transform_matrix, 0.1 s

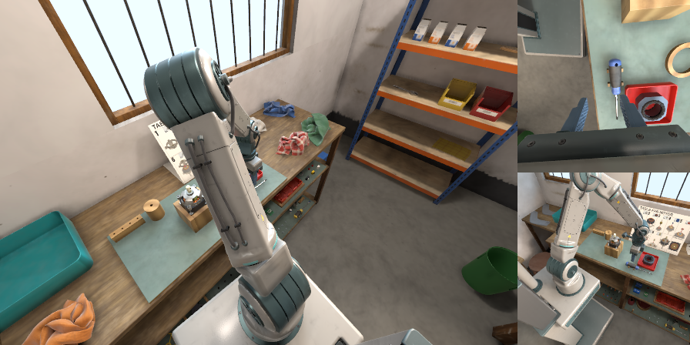R 429 -211 168, -1 -2 -100, 99 14 -2, 50. Base. Camera -15 100 781, 53 -43 -73, -63 -77 0
matrix: -0.145 0.989 -0.015 0.429 0.989 0.144 -0.017 -0.211 -0.015 -0.017 -1.000 0.168; gripper: 0.050
base: 0.000 0.000 0.000

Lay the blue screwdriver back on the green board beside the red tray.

done
